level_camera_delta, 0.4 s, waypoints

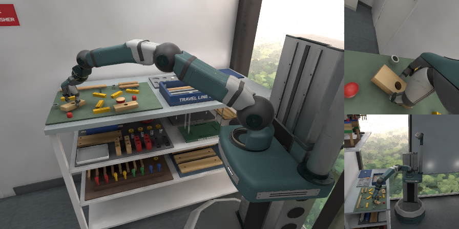R -456 424 868, -3 100 -5, -90 0 43, 23, tips 14 20 124, 15 70 125, 6 44 63. Base. Camera 460, 0 49 87, 100 -1 0

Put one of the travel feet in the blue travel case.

R500473500500501500485t501508499i501492498m500500500 B500500500
